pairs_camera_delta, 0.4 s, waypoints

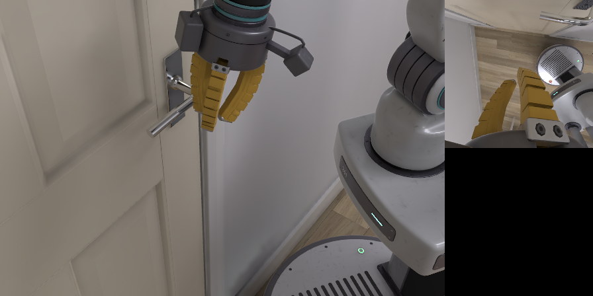R -12 -40 764, -21 77 61, 23 -56 79, 13. Camera 1646, 0 -71 -71

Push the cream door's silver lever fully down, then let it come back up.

position x=-53 y=-36 z=+70 rotation rx=-2.7 ry=+6.8 rz=+14.3 grip=-13
